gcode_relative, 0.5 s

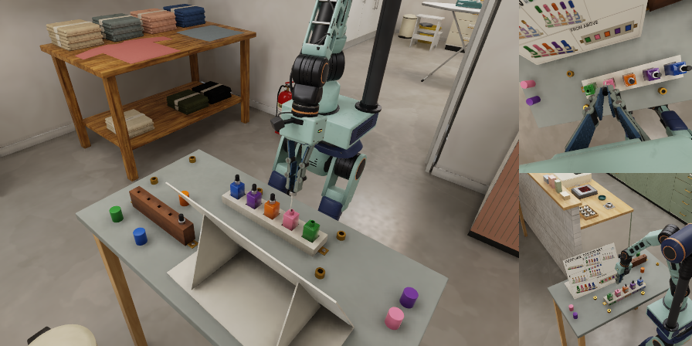R 398 168 177, 19 7 -98, 1 -100 -7, 11. Base. Camera 994 540 701, -63 -52 -58, -65 76 2

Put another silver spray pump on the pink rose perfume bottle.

G91 G1 X2.0 Y1.6 Z-0.2 A0.5 B-2.4 C0.0 S0.0
